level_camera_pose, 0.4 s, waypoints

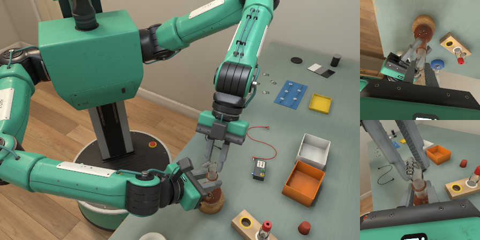R 76 604 427, 77 42 48, 52 1 -85, 28. L 73 539 424, -20 87 -45, 91 0 -41, 22. Camera 713, -1 68 73, 100 1 0
R519651357577542548552501415028 L518635356480587455591500459022

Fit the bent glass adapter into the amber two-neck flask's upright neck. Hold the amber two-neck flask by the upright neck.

R519651357577542547552501415024 L518638356480587455591500459017
